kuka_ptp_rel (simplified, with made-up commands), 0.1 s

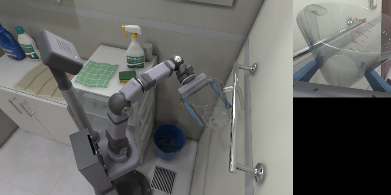R joints -11 3 83 108 -95 112, 433 -194 1331, 11 -95 -31, -92 3 -40, 120. Torso joints 748. Camera 4 -448 1950, 28 57 -77, 89 -45 -1

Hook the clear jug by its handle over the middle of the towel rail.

PTP_REL {A1 0.41, A2 0.83, A3 0.04, A4 0.26, A5 0.14, A6 1.31}
GRIP(110.5)
